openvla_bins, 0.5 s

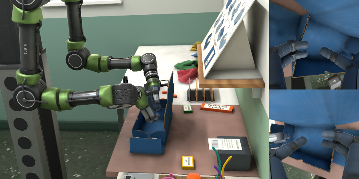R 88 98 1425, 59 58 56, 3 68 -73, 29, tips 0 -24 130, 12 22 130, -12 23 131. L 104 99 1581, 16 99 4, 2 4 -100, 24, tips 0 21 130, 12 -19 130, -12 -20 131. Base. Camera 776, -7 -92 -39

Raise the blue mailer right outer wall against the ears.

109 145 83 154 111 149 149 128 116 140 128 141 140 128 140 140 128 128 128 128 128 128 57 128 128 128 128 127 128 128 129 129 128 128 128
